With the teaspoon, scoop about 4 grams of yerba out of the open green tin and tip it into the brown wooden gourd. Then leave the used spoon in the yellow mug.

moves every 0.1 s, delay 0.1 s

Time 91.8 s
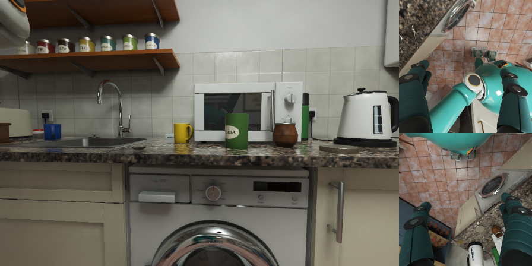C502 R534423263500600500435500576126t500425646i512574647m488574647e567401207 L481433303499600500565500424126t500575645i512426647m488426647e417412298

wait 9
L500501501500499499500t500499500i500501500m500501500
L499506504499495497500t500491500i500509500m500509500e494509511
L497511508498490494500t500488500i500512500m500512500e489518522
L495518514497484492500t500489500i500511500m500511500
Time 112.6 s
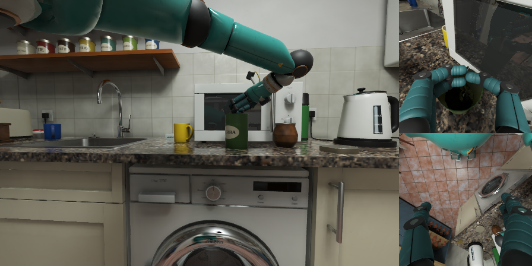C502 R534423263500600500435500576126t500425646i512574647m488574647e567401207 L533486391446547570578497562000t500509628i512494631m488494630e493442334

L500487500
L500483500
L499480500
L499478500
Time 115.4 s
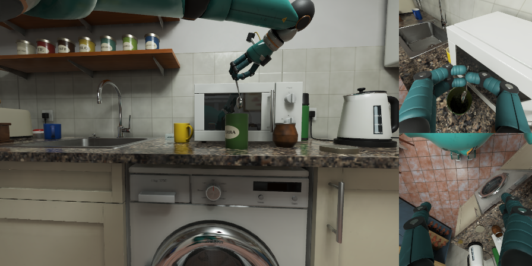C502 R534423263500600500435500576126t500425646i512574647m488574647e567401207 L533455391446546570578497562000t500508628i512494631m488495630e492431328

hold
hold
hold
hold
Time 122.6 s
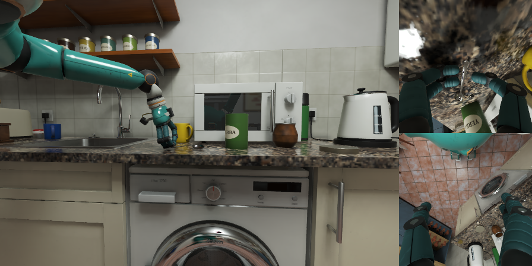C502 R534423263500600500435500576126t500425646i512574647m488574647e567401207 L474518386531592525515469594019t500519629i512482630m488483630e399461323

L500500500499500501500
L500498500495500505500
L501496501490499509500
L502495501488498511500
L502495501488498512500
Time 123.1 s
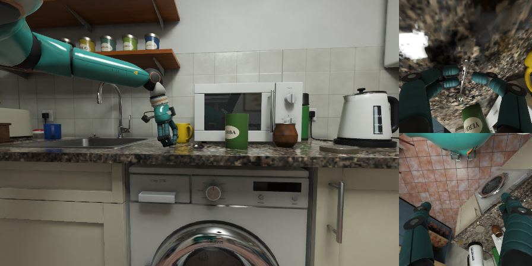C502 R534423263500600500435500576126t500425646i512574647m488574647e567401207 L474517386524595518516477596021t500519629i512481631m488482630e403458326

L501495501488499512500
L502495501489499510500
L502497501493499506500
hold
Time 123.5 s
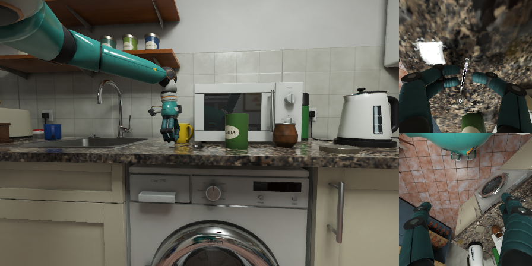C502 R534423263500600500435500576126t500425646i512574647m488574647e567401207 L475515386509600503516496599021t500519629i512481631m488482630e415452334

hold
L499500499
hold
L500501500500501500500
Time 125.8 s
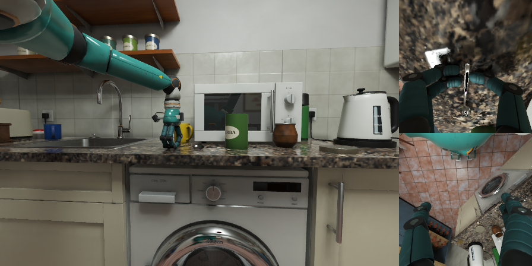C502 R534423263500600500435500576126t500425646i512574647m488574647e567401207 L475521386503600499529500596012t500514629i512483629m488488630e419451336

Lm500504501
Lt500497501m500504501
Lt500501500m500501500
L500505501500500500500t500500499i500501500m500501499
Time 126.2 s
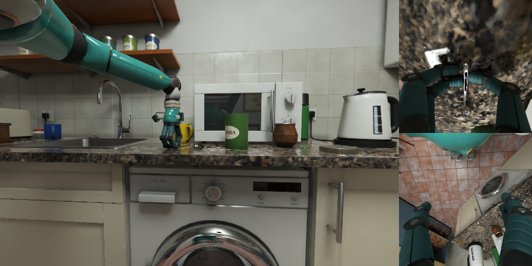C502 R534423263500600500435500576126t500425646i512574647m488574647e567401207 L475521386503600499529500596008t500512629i512483629m488491630e419451336

Lt500500499i500502500
L500503501t500498500m500501500
L499500501
L499497501
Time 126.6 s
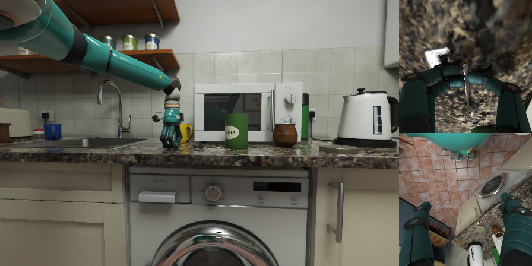C502 R534423263500600500435500576126t500425646i512574647m488574647e567401207 L475522386503600499529500596007t500512628i512483629m488492629e419451336

L500494500i500501501m500502500
L500491500i500502500m500502499
L500490500t500499499
L500490500t500498499m500502499
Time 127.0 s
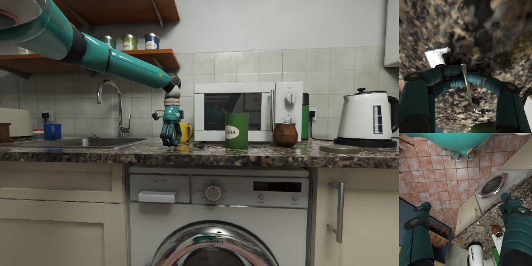C502 R534423263500600500435500576126t500425646i512574647m488574647e567401207 L474519386503600499529500596005t500511629i512485630m488493630e418451336

L500490500
L500490500
L500494500
L500498500i500501500m500503499
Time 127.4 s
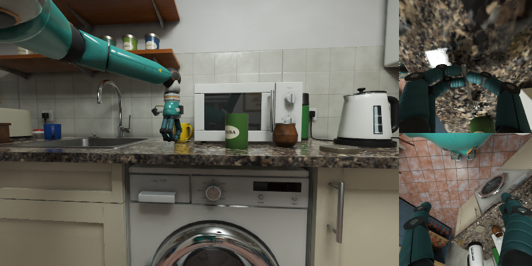C502 R534423263500600500435500576126t500425646i512574647m488574647e567401207 L474515386503600499529500596004t500511629i512486630m488493630e418451335

hold
hold
L505491502501504504500
L510481504503508508500
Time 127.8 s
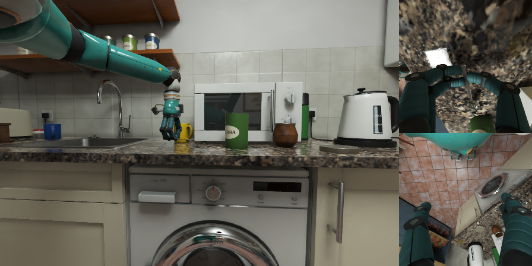C502 R534423263500600500435500576126t500425646i512574647m488574647e567401207 L474514386503600499529500596004t500511629i512486630m488493630e418451335

L515473505505511512500
L517468506505512515500e532482508
L519466505505512516500
L520465505506512516500
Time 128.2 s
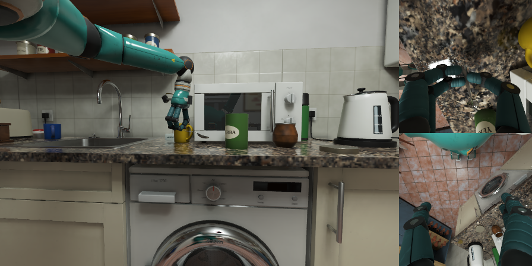C502 R534423263500600500435500576126t500425646i512574647m488574647e567401207 L480503388486599506544501590004t500511629i512486630m488493630e428446339

L520466504507513517500
L520465503507512517500
L521465502507512516500
L523466502507512516500e537481495
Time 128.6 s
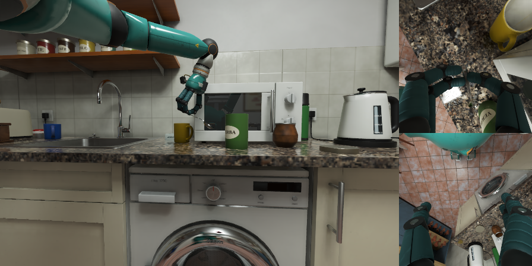C502 R534423263500600500435500576126t500425646i512574647m488574647e567401207 L487489390467593518558505581004t500511629i512486630m488493630e444438340

L524466501507511517500
L526465501508510517500
L528465501509510517500
L530465501510509517500
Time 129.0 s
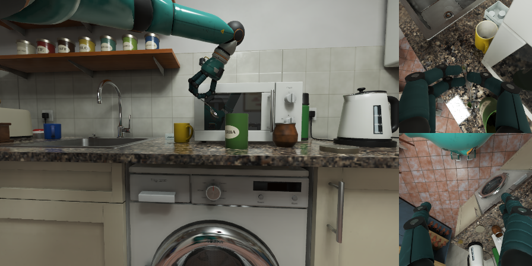C502 R534423263500600500435500576126t500425646i512574647m488574647e567401207 L498471392448577537570513570004t500511629i512486630m488493630e461431338

L534466501511508516500
L537469501512507516500
L538477502514505515500
L537486503515503513500
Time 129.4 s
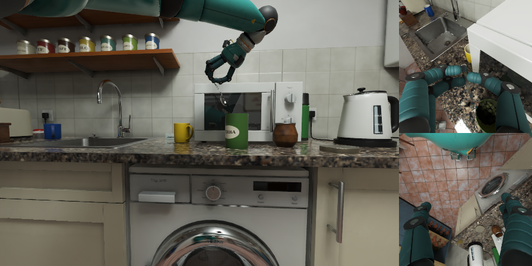C502 R534423263500600500435500576126t500425646i512574647m488574647e567401207 L513456393437555555574521564004t500511629i512486630m488493630e481427332

L529500502512501511500
L519511501509500508500
L509510501
hold
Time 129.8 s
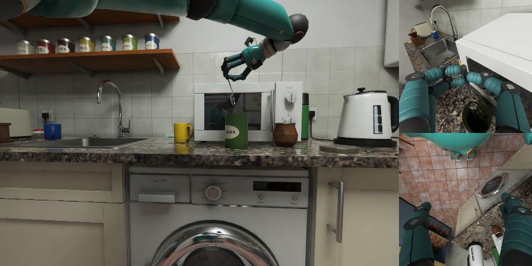C502 R534423263500600500435500576126t500425646i512574647m488574647e567401207 L525454394431533564572522566004t500511629i512486630m488493630e497432327

hold
L500500500500500500500
L500500500
L500502500
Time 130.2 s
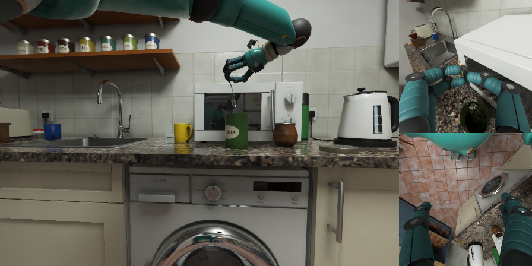C502 R534423263500600500435500576126t500425646i512574647m488574647e567401207 L526455394431532565572521566004t500511629i512486630m488493630e498433326

L500510500501499501500
L500521499502499502500
L501531498502498503500
L500537497502496503500
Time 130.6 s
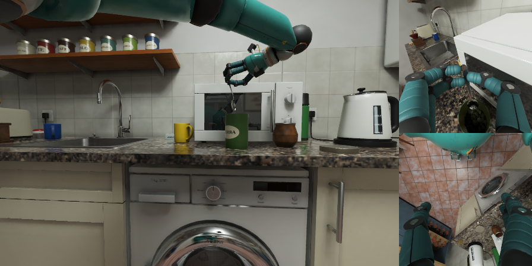C502 R534423263500600500435500576126t500425646i512574647m488574647e567401207 L526458394430531564571521567004t500511629i512486630m488493630e498435327

L500537497502494503500
L500534497502494503500e516521499
L500528498502495502500
L500522499
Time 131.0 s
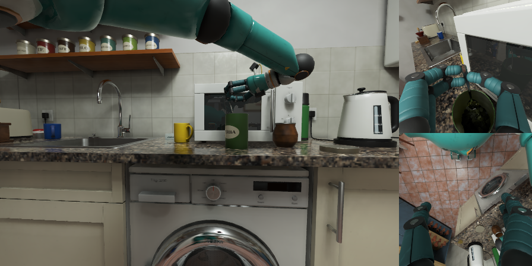C503 R534423263500600500435500576126t500425646i512574647m488574647e567401207 L526475392424524560564522573004t500511629i512486630m488493630e503444328

L500520500499498499500
L499517500498498498500
L498510501497498496500
L497504502495499493500
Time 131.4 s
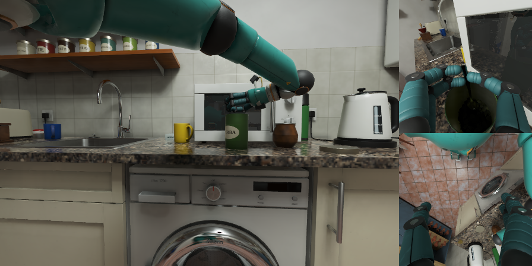C502 R534423263500600500435500576126t500425646i512574647m488574647e567401207 L526485392422525557562522576004t500511629i512486630m488493630e506450329

L497501501494499491500
L499501501494499491500
L502502499494499491500
L505502497494500492500
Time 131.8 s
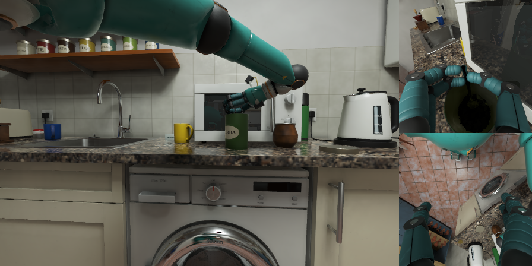C502 R534423263500600500435500576126t500425646i512574647m488574647e567401207 L525486392424539553563521575004t500511629i512486630m488493630e503448331

L507502495495500493500
L507502495497500494500
L505501497
L502500499499501499500
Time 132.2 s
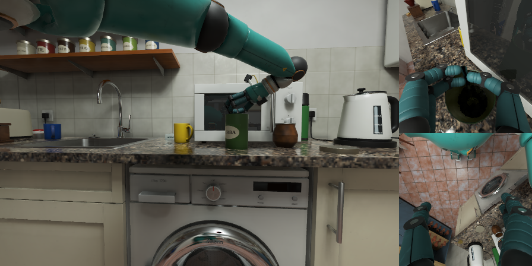C502 R534423263500600500435500576126t500425646i512574647m488574647e567401207 L528487390429550549565519574004t500511629i512486630m488493630e502447331

hold
hold
hold
hold
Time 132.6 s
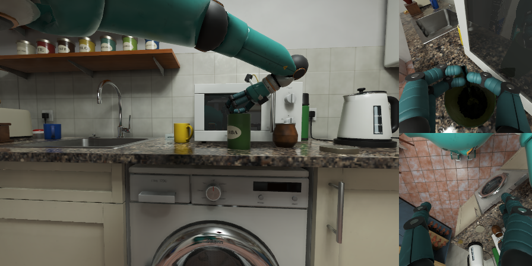C502 R534423263500600500435500576126t500425646i512574647m488574647e567401207 L528487390430551549565519573004t500511629i512486630m488493630e502446331

hold
hold
L497499502497500495500
L495498504493499490500t500497498i500500501
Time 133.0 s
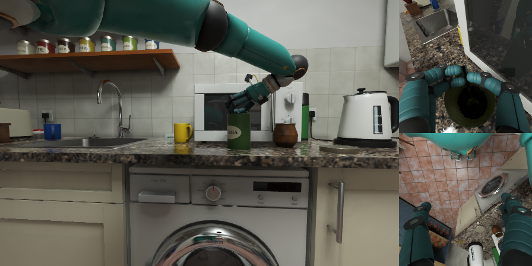C502 R534423263500600500435500576126t500425646i512574647m488574647e567401207 L528487390430551549565519573004t500511629i512486630m488493630e502446331

L492497505491500487500
L491497506491500486500
L490496507491500485500
L490496507490500485500
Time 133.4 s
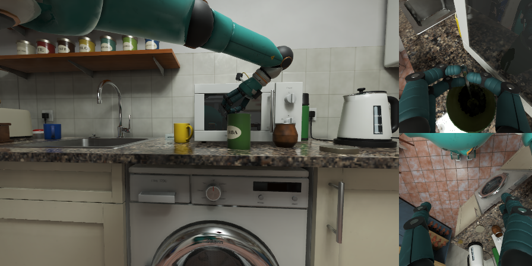C502 R534423263500600500435500576126t500425646i512574647m488574647e567401207 L525487392440568542568516571004t500511629i512485630m488493630e493443334

L489497506490499486500
L489499506491498486500
L489499505491497486500i500502499
L490499504491496486500
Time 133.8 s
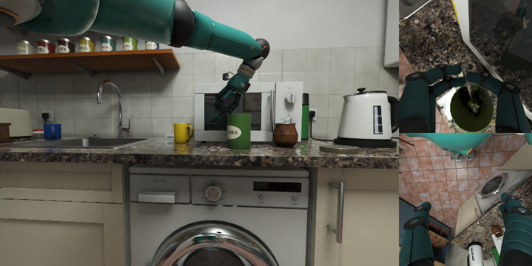C502 R534423263500600500435500576126t500425646i512574647m488574647e567401207 L521486395457585530570511571004t500511629i512485631m488493630e482440338

L490500503492495486500
L491502502492495486500
L491502501492495486500
L491501501493495486500
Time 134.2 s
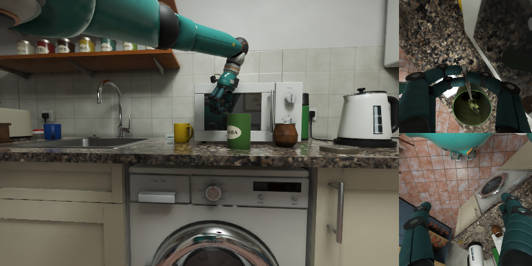C502 R534423263500600500435500576126t500425646i512574647m488574647e567401207 L517486395475595516567506574004t500511629i512486630m488493630e473441341

L492501501493495486500
L492502501493495486500
L492502500493496486500
L493502500494496486500
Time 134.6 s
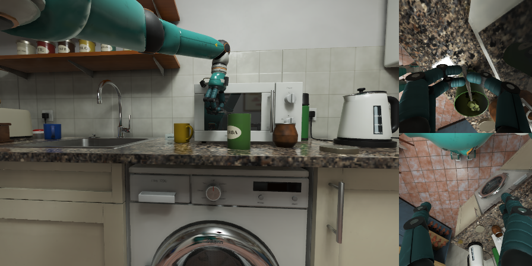C502 R534423263500600500435500576126t500425646i512574647m488574647e567401207 L515487395492600505562501578004t500511629i512486630m488493630e463443343

L494501499494496486500
L494500499494496486500
L494499499495497487500
L494498500496497488500
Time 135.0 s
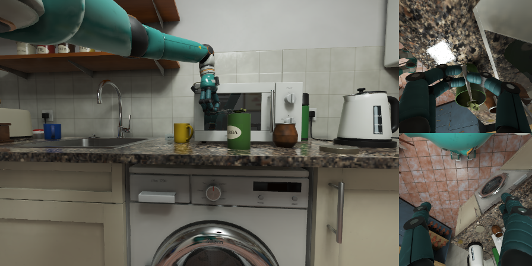C502 R534423263500600500435500576126t500425646i512574647m488574647e567401207 L512488395516599495556495583004t500511629i512486630m488493630e452445344

L496498500497498493500
hold
L501500500500500499500
hold
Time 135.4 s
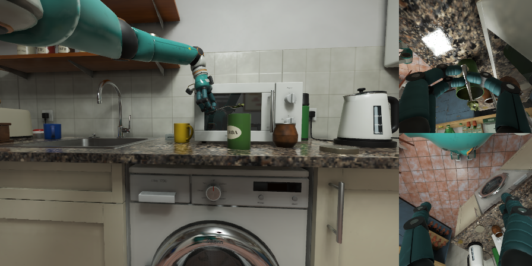C502 R534423263500600500435500576126t500425646i512574647m488574647e567401207 L510487395527596491553493585004t500511629i512486630m488493630e447446344

hold
L499500500
hold
hold
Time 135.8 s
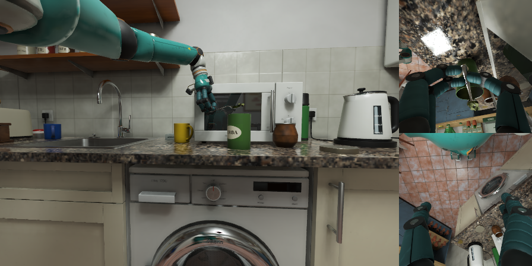C502 R534423263500600500435500576126t500425646i512574647m488574647e567401207 L511487395528596491553492585004t500511629i512486630m488493630e447446344

hold
hold
hold
hold
